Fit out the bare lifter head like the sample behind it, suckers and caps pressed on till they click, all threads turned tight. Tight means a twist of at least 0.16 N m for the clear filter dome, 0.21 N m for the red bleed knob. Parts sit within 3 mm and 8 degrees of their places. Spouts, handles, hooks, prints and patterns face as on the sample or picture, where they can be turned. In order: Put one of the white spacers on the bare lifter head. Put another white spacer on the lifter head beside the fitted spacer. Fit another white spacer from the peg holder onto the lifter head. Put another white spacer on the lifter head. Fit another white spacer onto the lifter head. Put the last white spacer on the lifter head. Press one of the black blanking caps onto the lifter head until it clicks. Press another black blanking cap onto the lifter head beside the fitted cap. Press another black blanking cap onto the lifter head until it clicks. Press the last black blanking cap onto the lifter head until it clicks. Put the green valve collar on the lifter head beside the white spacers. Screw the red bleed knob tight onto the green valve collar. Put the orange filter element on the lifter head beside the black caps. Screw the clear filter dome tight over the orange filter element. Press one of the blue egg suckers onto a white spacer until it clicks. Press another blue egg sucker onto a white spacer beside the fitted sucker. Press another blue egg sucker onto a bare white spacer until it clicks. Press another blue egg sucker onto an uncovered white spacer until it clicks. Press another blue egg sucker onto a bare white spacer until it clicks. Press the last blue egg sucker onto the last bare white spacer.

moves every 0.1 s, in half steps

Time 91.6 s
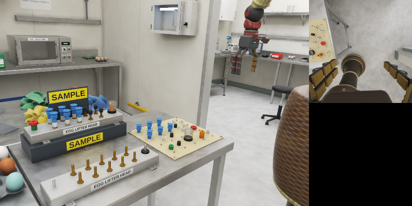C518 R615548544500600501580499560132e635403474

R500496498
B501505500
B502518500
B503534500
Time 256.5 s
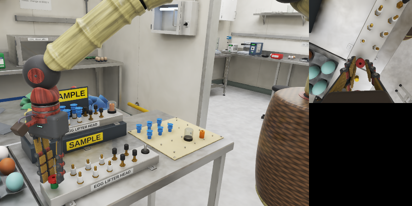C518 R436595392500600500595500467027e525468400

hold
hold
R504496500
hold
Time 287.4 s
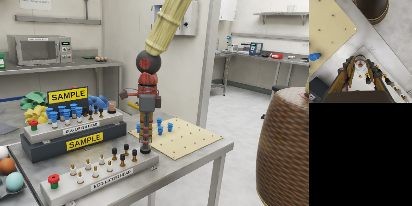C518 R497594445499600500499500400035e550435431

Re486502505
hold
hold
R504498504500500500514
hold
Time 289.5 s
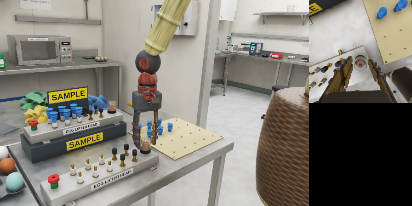C518 R497595445500600500589500546049e549435431

R504496500498386500500
R502496500500386502500
R504498500500388502500
R504496500500388500500
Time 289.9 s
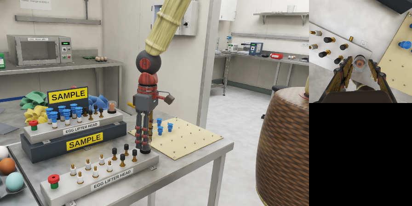C518 R497595445500600500536500593049e549435431

R502496500500386500500
R502496498498386500500
R502498498498388500500
R502496500500388502500
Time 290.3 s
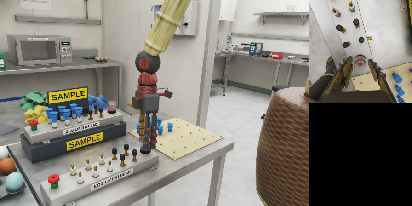C518 R497595445500600500446500584049e549435431

R504496500500386502500
R504496500500386500500
R502496500500388500500
R502496498498388500500
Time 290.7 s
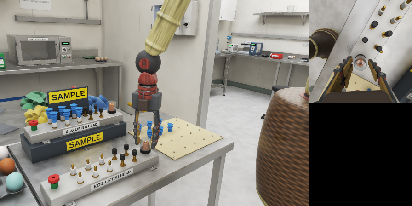C518 R497595445500600500404500527049e549435431

R502496498498386500500
R502496500500386502500
R504496500500386502500
R504496500500388500500
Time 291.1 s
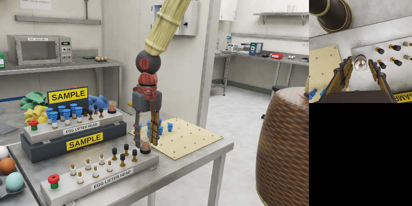C518 R497595445500600500421500439049e549435431

R502496500498396500500
R502496500498432500500
hold
hold
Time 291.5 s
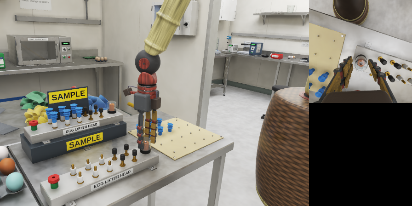C518 R497594445500600500451500413049e549435431

R504496498500500502460
R504498498500500502460
R502498500500500500460
R502496500
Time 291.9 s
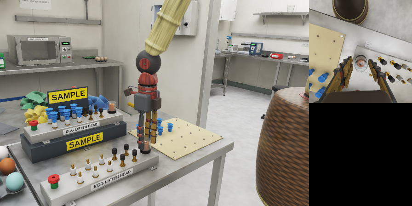C518 R497595445500600500451500413049e549435431

hold
R504496498500500500460
R504496500500500500460
hold
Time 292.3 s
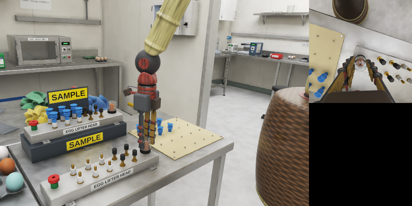C518 R497595445500600500451500413036e549435431

hold
hold
hold
hold
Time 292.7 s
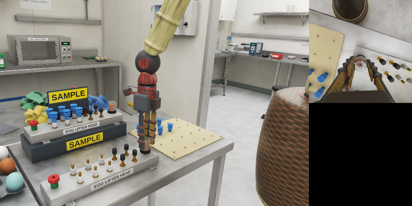C518 R497595445500600500451500413035e549435431

hold
hold
R506496502502548500500
R506496502502594500500
